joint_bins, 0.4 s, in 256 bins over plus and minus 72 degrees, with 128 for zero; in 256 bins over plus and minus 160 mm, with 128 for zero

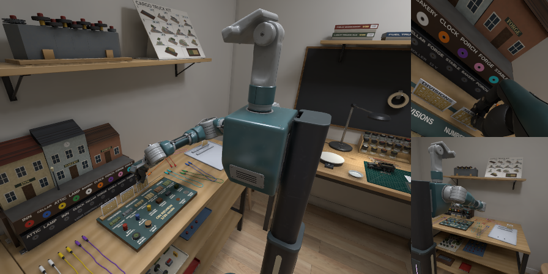R joints 65 17 -89 95 23 -85 84, 565 51 87, 8 -9 -99, 99 -6 9, 0, tips 15 39 125, 24 51 126, 7 52 125, -10 42 59, -21 41 53. Torso joints 745. Base. Camera -114 581 680, 48 -78 -40, -85 -53 2

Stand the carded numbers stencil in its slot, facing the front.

127 133 129 130 129 135 131 0 128 128 128 128 128 128 128 128 128 128 128 128 128 128 128 127 128 128 128
